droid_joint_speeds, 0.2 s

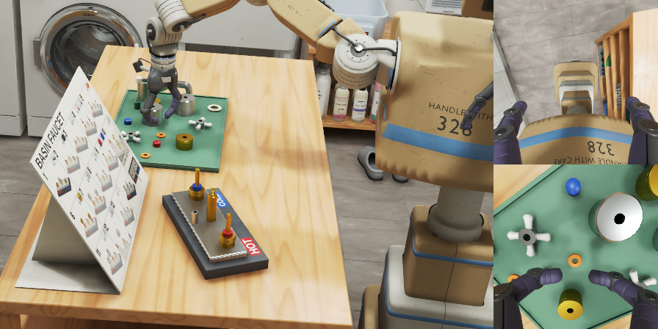R joints 51 132 -105 74 -49 37 -110, -114 -727 910, 0 0 -100, -88 47 0, 30, tips 0 -24 130, 0 23 130. L joints 165 -12 -120 81 -41 77 -70, 283 -8 1186, 0 0 -100, 0 -100 0, 126, tips 0 75 146, 0 -74 147. Torso joints 467. Base. Camera 1666 -344 1810, -87 -8 -48, -13 99 8

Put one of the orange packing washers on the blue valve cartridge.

[0.09, -0.03, -0.07, 0.02, 0.04, -0.08, 0.03, 0.76, 0.000, 0.000, 0.000, 0.000, 0.000, 0.000, 0.00, 0.00, 0.00, 0.00, 0.00, 0.00, 0.00, 0.00, 0.000, 0.000, 0.000, 0.000, 0.000, 0.000, 0.000, 0.000, 0.000, 0.00]
